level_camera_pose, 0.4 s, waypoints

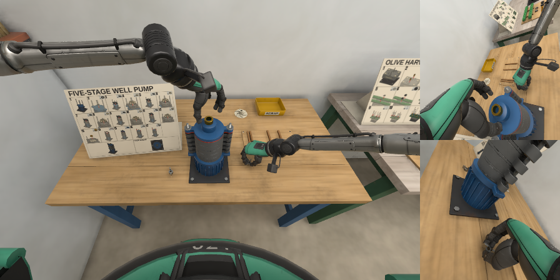R 170 600 355, 0 100 1, -82 0 57, 9, tips 15 33 124, 23 56 125, 6 58 126, -10 43 56, -22 42 51. L -3 312 350, 0 100 -1, -71 -1 -70, 61, tips 15 -9 125, 24 -85 126, 6 -84 125, -10 -40 66, -22 -39 59. Base. Head 0 49. Camera 622, 0 78 62, 100 0 0
R543650339500600501418500557009t500500500i500500500m500500500r500500500l500500500 L499578338500600499429499430061t500500500i500500500m500500500r500500500l500500500 B500500500 E500500

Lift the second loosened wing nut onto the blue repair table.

R543652339500600501418500557000t500511497i499496498m500492497 Lt500499500r500500499
